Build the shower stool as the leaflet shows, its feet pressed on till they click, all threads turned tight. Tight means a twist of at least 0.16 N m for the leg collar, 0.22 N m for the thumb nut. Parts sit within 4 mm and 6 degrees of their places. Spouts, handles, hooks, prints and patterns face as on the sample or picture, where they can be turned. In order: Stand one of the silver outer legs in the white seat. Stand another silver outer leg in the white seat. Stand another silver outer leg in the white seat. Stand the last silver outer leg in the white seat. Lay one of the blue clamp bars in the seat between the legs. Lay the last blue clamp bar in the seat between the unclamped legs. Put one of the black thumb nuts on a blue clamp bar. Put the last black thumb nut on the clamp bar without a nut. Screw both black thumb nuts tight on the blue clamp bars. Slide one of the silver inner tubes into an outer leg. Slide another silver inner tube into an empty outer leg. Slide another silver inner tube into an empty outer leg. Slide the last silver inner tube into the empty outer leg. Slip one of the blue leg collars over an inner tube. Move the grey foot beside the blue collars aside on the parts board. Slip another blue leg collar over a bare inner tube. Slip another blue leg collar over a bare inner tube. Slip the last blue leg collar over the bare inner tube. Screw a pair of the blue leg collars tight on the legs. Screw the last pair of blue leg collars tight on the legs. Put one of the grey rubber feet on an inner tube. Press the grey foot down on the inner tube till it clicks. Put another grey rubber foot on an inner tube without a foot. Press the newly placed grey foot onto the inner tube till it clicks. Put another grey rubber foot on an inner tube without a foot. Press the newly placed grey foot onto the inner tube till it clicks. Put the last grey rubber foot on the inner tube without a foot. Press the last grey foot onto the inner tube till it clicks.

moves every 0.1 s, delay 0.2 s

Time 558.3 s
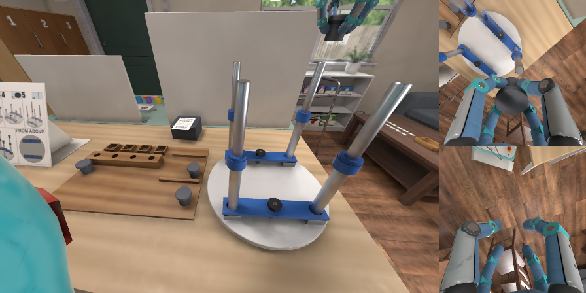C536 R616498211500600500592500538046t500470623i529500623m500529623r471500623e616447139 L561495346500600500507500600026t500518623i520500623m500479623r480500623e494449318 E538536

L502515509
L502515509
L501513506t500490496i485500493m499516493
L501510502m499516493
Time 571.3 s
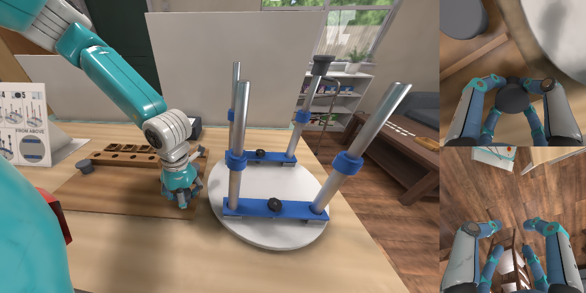C536 R616498211500600500592500538046t500470623i529500623m500529623r471500623e616447139 L476590311500600500598500520029t500521622i521500623m500479622r479500623e424492336 E538536

L502470502e498480504
L507459507e497470506
L512452511
L515448513
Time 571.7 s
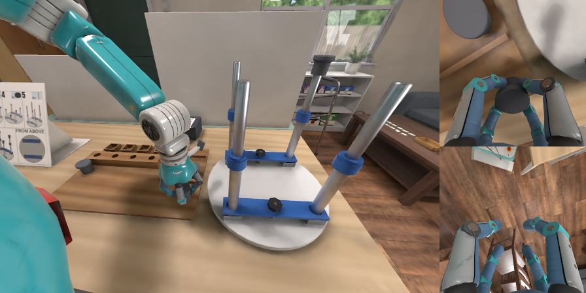C536 R616498211500600500592500538046t500470623i529500623m500529623r471500623e616447139 L476583311500600500598500520028t500521622i521500622m500479622r480500622e424487337 E538536

L516447513
L516447512
L517446510e504468500
Re500501500 L517446509e504468499
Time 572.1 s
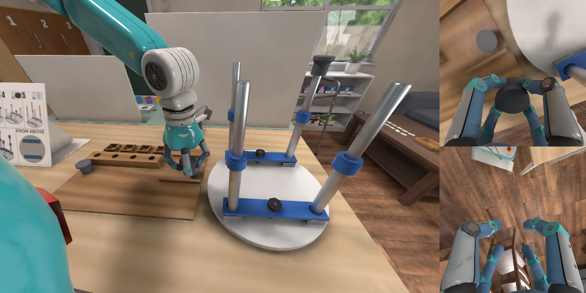C536 R616498211500600500592500538046t500470623i529500623m500529623r471500623e616447139 L482562317500600500598500520028t500521622i521500622m500479622r480500622e423473339 E538536

L518446507e505471499
L520447507e508474499
L524451506e515477499
L529453504
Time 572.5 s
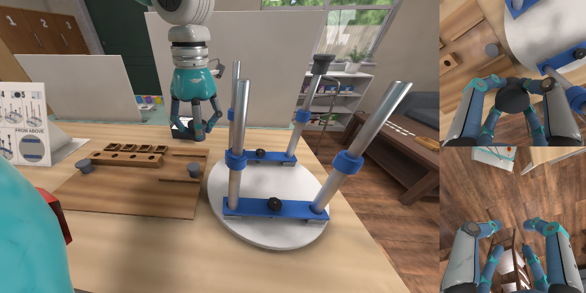C536 R616497211500600500592500538046t500470623i529500623m500529623r471500623e615447139 L490539321500600500598500520028t500521622i521500622m500479622r480500622e424459339 E538536

L536457499
L541463494
L544470487
L546476481
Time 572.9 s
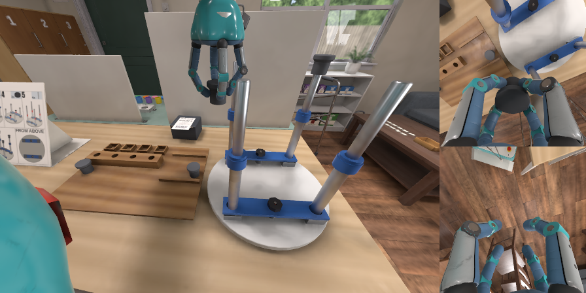C536 R616497211500600500592500538046t500470623i529500623m500529623r471500623e616447139 L502519323500600500598500519028t500521622i521500622m500479622r480500622e433450339 E538536

L546479475499500499500
L545480472
L544480471
L544481471e548489481
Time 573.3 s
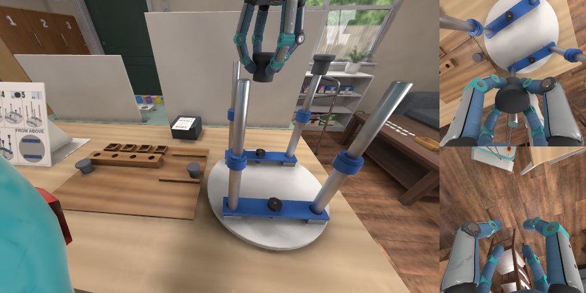C536 R616497211500600500592500538046t500470623i529500623m500529623r471500623e615447139 L522509316500600500598500519028t500521622i521500622m500479622r480500622e453447337 E538536

L544481473500501500500
L544481476
L538484482
L528488489
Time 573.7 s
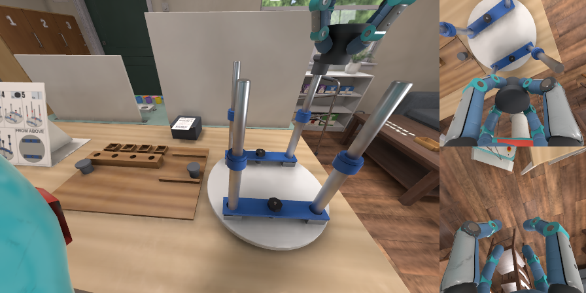C536 R616497211500600500592500538046t500470623i529500623m500529623r471500623e615447139 L542501304500600500598500519028t500521622i521500622m500479622r480500622e474443330 E538536

L517492495
L507495498
hold
hold
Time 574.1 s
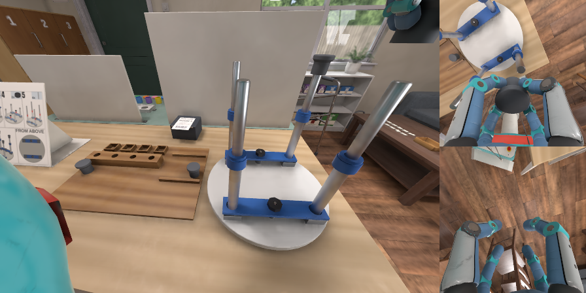C536 R616497211500600500592500538046t500470623i529500623m500529623r471500623e615447139 L555496299500600500598500519028t500521622i521500622m500479622r480500622e486441322 E538536

hold
hold
L503505500
L507511499
L508515499
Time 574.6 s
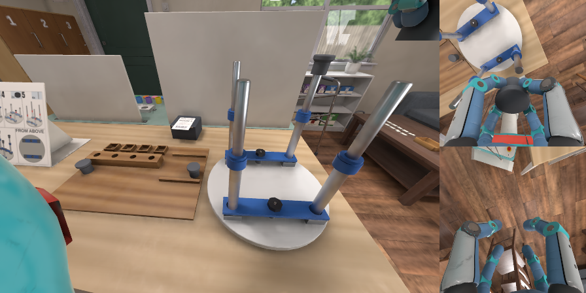C536 R616497211500600500592500538046t500470623i529500623m500529623r471500623e615447139 L555495299500600500598500519028t500521622i521500622m500479622r480500622e486441322 E538536

L508514500
L505512499
L502510499
L500506499
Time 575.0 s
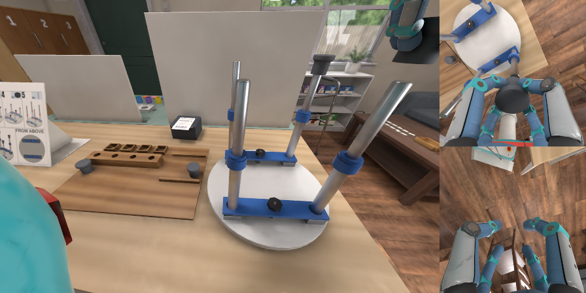C536 R616497211500600500592500538046t500470623i529500623m500529623r471500623e615447139 L559501299500600500598500518028t500521622i521500622m500479622r480500622e489445321 E538536

hold
hold
hold
hold
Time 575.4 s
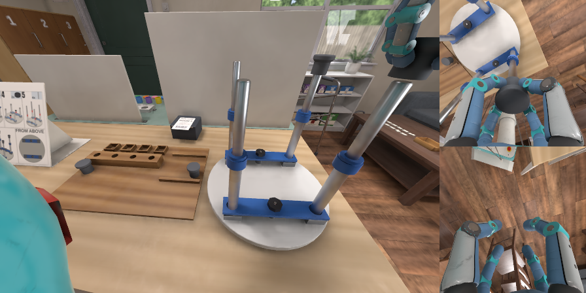C536 R616497211500600500592500538046t500470623i529500623m500529623r471500623e615447139 L559505299500600500598500519028t500521622i521500622m500479622r480500622e490447321 E538536

hold
L500501500t500491496i486501494m500512495r514501494
L500503500
L499504499i486501494r514501494
L499504499i486501494r514501494
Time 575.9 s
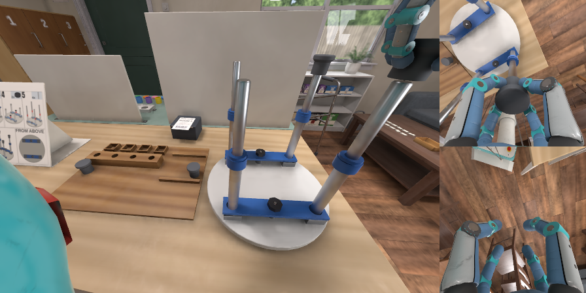C536 R616497211500600500592500538046t500470623i529500623m500529623r471500623e615447139 L559505299500600500598500519029t500521622i521500622m500479622r479500623e490447321 E538536

L499504499i486501494r514501494
L500504499i486501494r514501494
L500504500i486501494r514501494
L499504500i486501494r514501494
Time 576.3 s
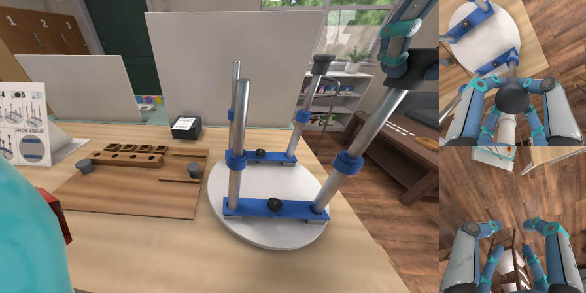C536 R616497211500600500592500538046t500470623i529500623m500529623r471500623e616447139 L559507299500600500598500519029t500521622i521500622m500479622r479500623e490448321 E538536

L499504500i486501494r514501494
L499504499i486501494r514501494
L500504499i486501494r514501494
L500504499i486501494r514501494
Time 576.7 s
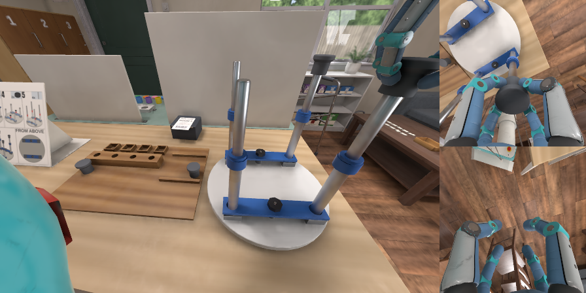C536 R616497211500600500592500538046t500470623i529500623m500529623r471500623e616447139 L559510299500600500598500519029t500521622i521500622m500479622r479500623e490449321 E538536

L499504500i486501494r514501494
L499504500i486501494r514501494
Li486502494r514502493
L499498499i486502494r514502493
